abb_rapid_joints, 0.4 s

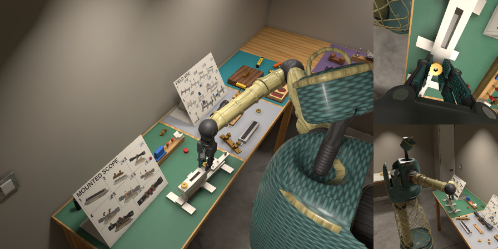R joints 90 64 69 130 76 73 161, 535 -259 135, 1 1 -100, 100 -5 1, 24. Torso joints 837. Base. Camera 46 705 1347, 39 -63 -66, -85 -53 1
MoveAbsJ [89.9,63.7,68.7,130.0,75.5,73.4,161.5], vmax, fine, tool0;
g_MoveTo 24.2;
Set_torso [836.8];
Set_base [0.0,0.0,0.0];

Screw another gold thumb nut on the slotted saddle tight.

MoveAbsJ [89.6,63.8,69.2,130.2,75.0,73.7,151.7], vmax, fine, tool0;
g_MoveTo 37.3;
Set_torso [837.6];
